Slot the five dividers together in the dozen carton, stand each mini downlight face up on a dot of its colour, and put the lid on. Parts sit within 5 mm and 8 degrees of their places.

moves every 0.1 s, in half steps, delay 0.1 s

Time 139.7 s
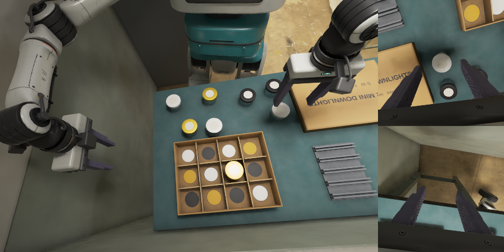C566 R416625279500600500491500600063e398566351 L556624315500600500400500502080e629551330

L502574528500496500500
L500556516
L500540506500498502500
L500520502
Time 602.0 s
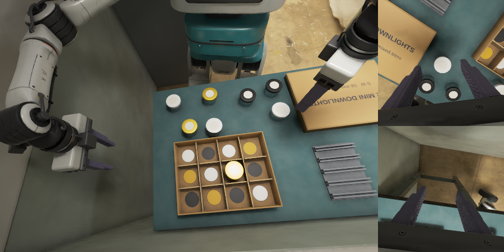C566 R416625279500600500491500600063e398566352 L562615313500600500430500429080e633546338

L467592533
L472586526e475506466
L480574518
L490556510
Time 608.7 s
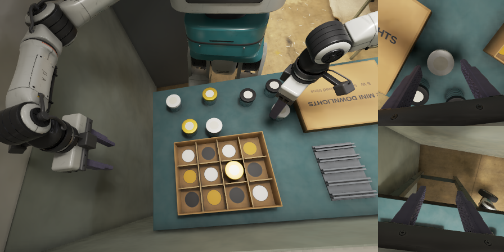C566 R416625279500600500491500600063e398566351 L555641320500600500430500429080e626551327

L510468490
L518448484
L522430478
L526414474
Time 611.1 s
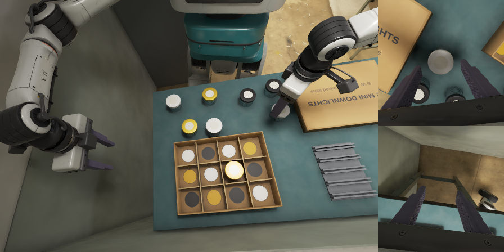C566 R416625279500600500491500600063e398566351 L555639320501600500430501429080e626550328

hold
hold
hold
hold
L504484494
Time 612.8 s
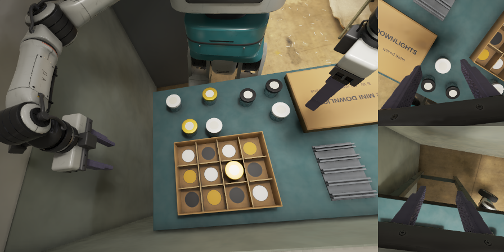C566 R416625279500600500491500600063e398566352 L566606309500600500430500429080e634546340

hold
L494516506
L488534512
L480554520
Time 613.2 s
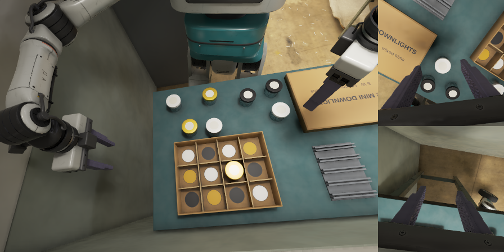C566 R416625279500600500491500600063e398566352 L565608310500600500430500429080e634546339

L472570526
L469584531e484504474
L469592533e477504468
L474586528
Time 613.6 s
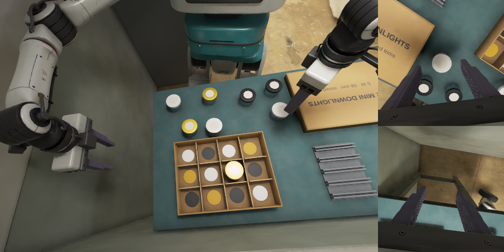C566 R416625279500600500491500600063e398566352 L559624316500600500430500429080e631547335

L480574520
L488556510
L496538504
L498520502
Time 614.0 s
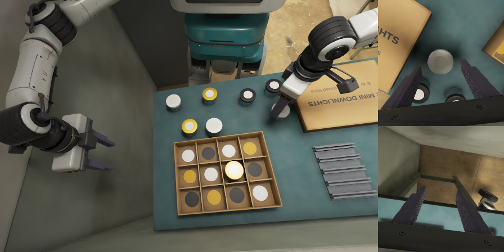C566 R416625279500600500491500600063e398566351 L555639320500600500430500429080e627550328

hold
hold
hold
hold
L506484494
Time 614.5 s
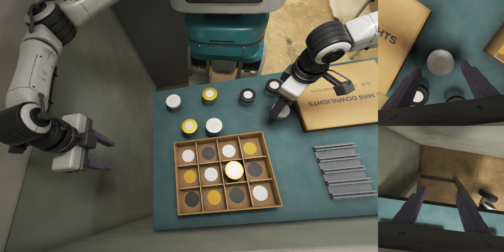C566 R416625279500600500491500600063e398566352 L555641320500600500430500429080e626551327

L510466488
L516446484
L522430480e523482534
L528414474e521482536
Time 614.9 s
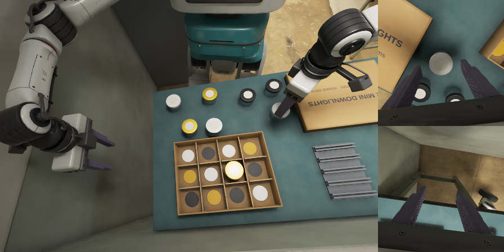C566 R416625279500600500491500600063e398566352 L558632317500600500430500429080e629550331

L530406471e519484534
L528412474
L524426478
L516446484
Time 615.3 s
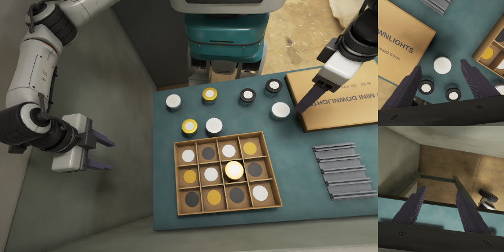C566 R416625279500600500491500600063e398566352 L564612311499600500430499429080e634547338

L512464488
L506482494
hold
hold
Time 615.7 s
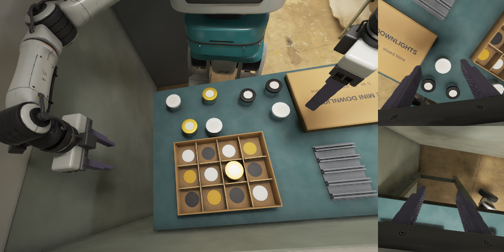C566 R416625279500600500491500600063e398566352 L566606309500600500430500429080e634546340

hold
L494514504
L488532512
L480554520
L472572526e490502482
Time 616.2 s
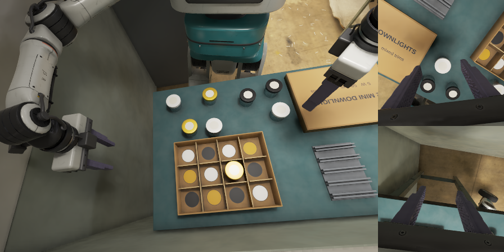C566 R416625279500600500491500600063e398566351 L564609311500600500430500429080e634546339

L469586531
L469590533
L472586526
L480574518
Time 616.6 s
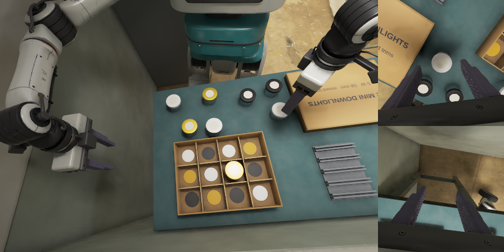C566 R416625279500600500491500600063e398566351 L558627317500600500430500429080e630548333

L488556512e482510478
L496538506
L498518500
hold
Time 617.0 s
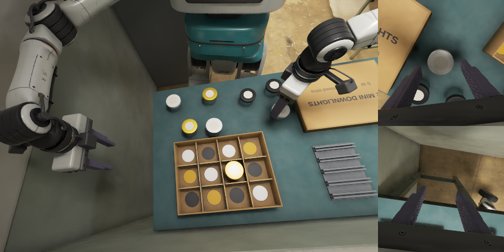C566 R416625279500600500491500600063e398566351 L555640320500600500430500429080e626550327

L500500500
hold
L502498500
L506486496
L510468490
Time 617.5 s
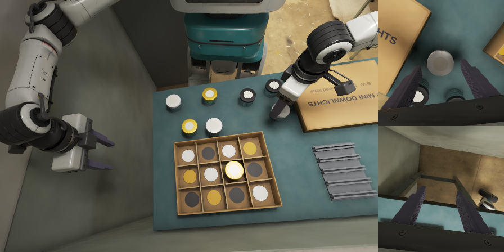C566 R416625279500600500491500600063e398566352 L555640320500600500430500429080e626550327

L516446484
L522430480
L526414474
L527406470e517480532
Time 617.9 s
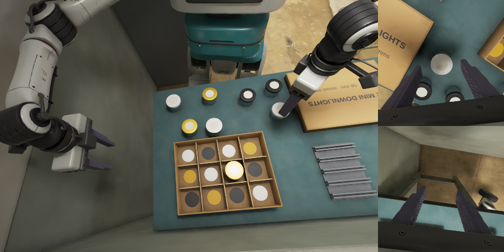C566 R416625279500600500491500600063e398566352 L559627316500600500430500429080e631549333

L528412474
L524426478
L518446482
L512464488
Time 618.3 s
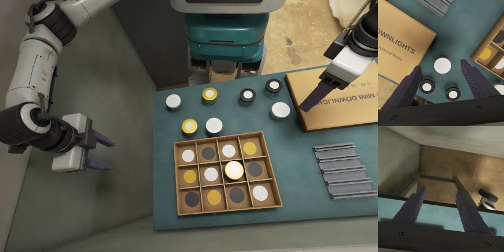C566 R416625279500600500491500600063e398566352 L564609310499600500430499429080e634546339

L506482494
L502494498
hold
hold
L494516506
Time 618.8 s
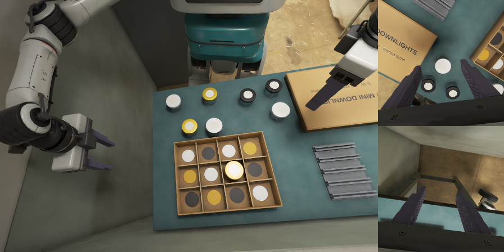C566 R416625279500600500491500600063e398566352 L566606309500600500430500429080e634545340

L486534512
L480554520
L474570526e488502482
L469584533e482502474
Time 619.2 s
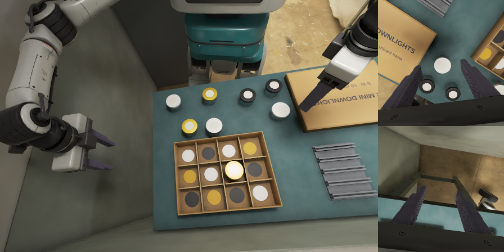C566 R416625279500600500491500600063e398566352 L563613312500600500430500429080e633546338

L467592533e477508466
L472586526
L480574520
L490556512
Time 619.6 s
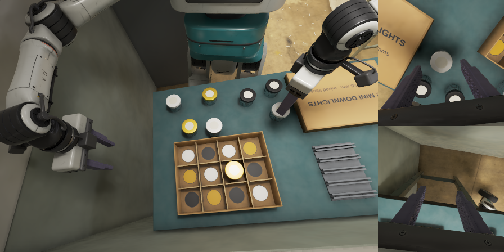C566 R416625279500600500491500600063e398566352 L556632318500600500430500429080e628548331

L496538506
L498520500
hold
L500500500
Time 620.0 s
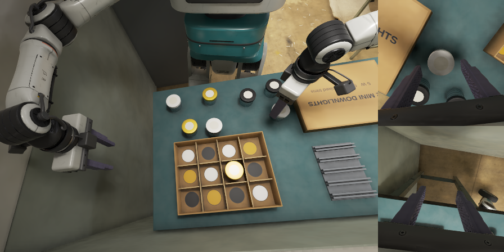C566 R416625279500600500491500600063e398566351 L555641320500600500430500429080e626551327

hold
L502496500
L504484494
L508468490
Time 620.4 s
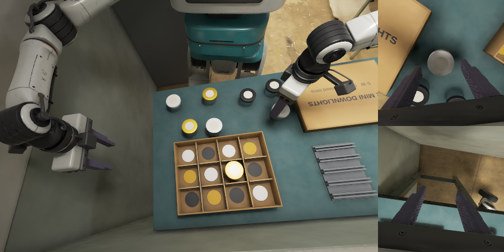C566 R416625279500600500491500600063e398566352 L555640320500600500430500429080e627551327

L516448484
L524430480
L528414474
L528406472
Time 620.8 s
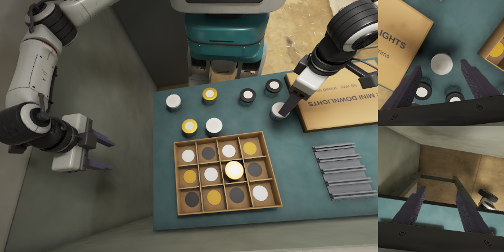C566 R416625279500600500491500600063e398566352 L559627316500600500430499429080e631549333

L526412474
L524424476
L518444482
L512464488
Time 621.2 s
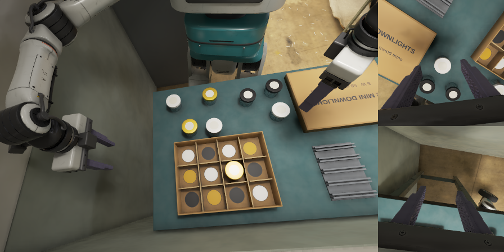C566 R416625279500600500491500600063e398566352 L564609310499600500430499429080e634547339

L506484494
L502496498
L500500500
hold
L498502500
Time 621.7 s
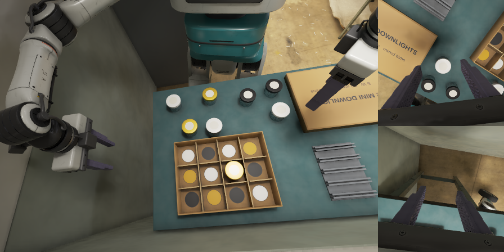C566 R416625279500600500491500600063e398566352 L566606309500600500430500429080e634547339

L494516506e498494500
L488532512
L480552520
L472570526
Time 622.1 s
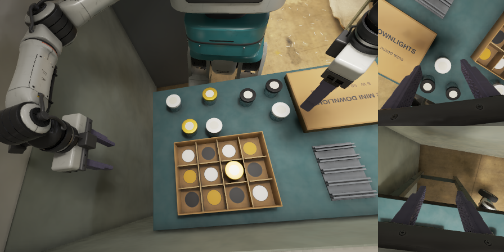C566 R416625279500600500491500600063e398566352 L564611311500600500430500429080e634546339

L469584531
L469592533500502500500
L474586528e473508466
L480574518
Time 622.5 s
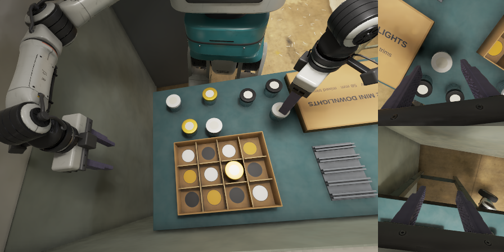C566 R416625279500600500491500600063e398566352 L557630318501600500429501429080e630549332

L488556510
L494540506
L498518502
L500504500
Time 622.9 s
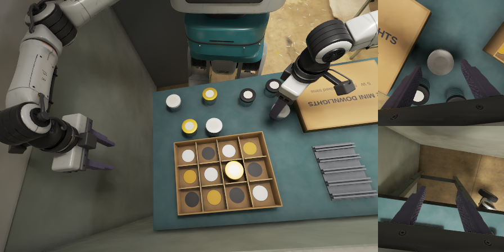C566 R416625279500600500491500600063e398566351 L555641320500600500429500429080e626551327

L500500500
hold
L502498498
L504484496
L510468490
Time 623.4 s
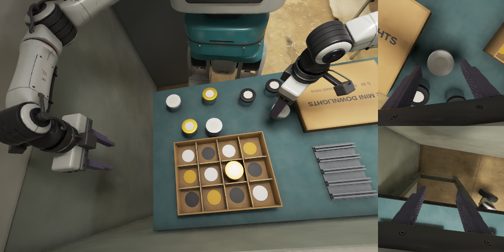C566 R416625279500600500491500600063e398566352 L555640320500600500429500429080e626551327

L516448484
L522430480
L526414474e523482536
L529406469e519480534
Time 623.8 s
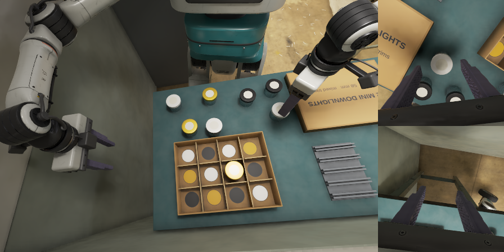C566 R416625279500600500491500600063e398566352 L559627316500600500429500429080e631550333

L528412474e512482526
L524424478
L518444482
L512464488
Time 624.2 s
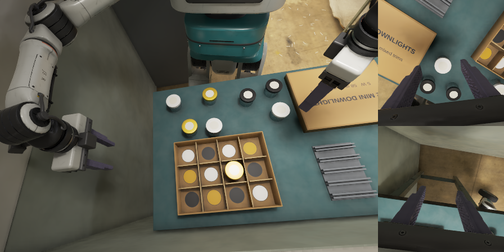C566 R416625279500600500491500600063e398566352 L564609310500600500429500429080e634546339

L506484494
L502496498
hold
hold
L494514506
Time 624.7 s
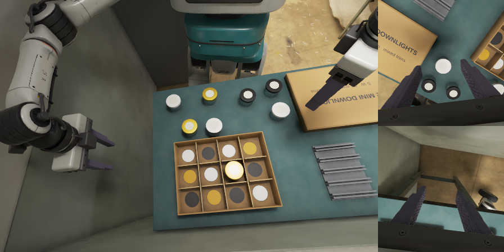C566 R416625279500600500491500600063e398566352 L566606309500600500429500429080e634545339

L486532512
L478554520
L472570526
L469586531e484506474
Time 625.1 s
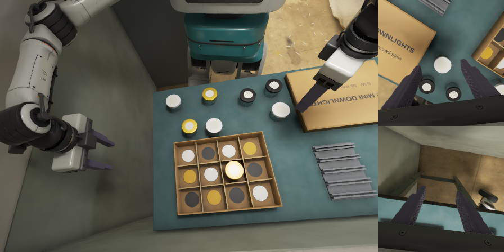C566 R416625279500600500491500600063e398566352 L562615313500600500429500429080e633546338

L469592533e477506468
L474586526
L480574520500498502500
L488556512
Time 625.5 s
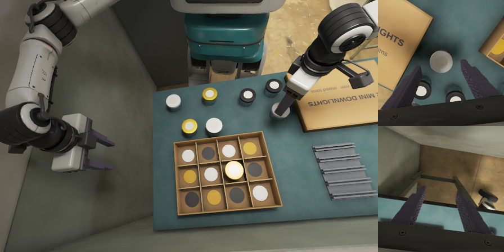C566 R416625279500600500491500600063e398566351 L556634319501600500429501429080e628548330

L494538506
L498518500
hold
L500500500
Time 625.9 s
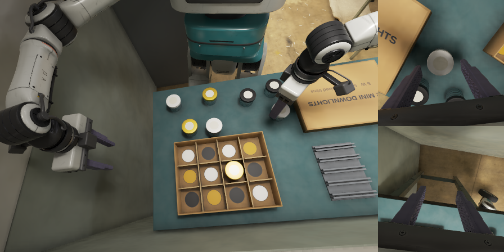C566 R416625279500600500491500600063e398566351 L555641320500600500430500429080e626551327

L500500500
L502498500
L506486496
L510468490
L516446484
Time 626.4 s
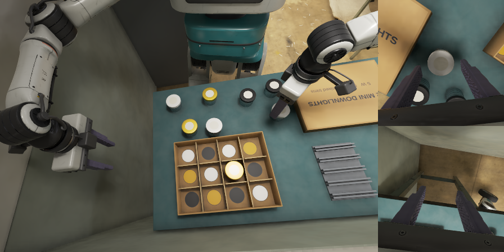C566 R416625279500600500491500600063e398566352 L555640320500600500430500429080e627551328

L520430478e521480532
L526414474
L530406471
L528412474
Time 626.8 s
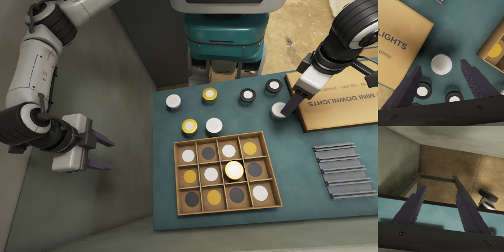C566 R416625279500600500491500600063e398566352 L560625315500600500430500429080e632548335

L524426478
L518446482
L512464488
L506482494
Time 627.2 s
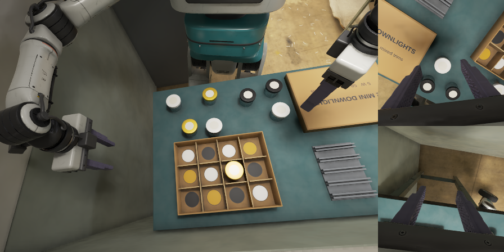C566 R416625279500600500491500600063e398566352 L565608310499600500430500429080e634547339

L502494498
hold
hold
L494516506e498494500
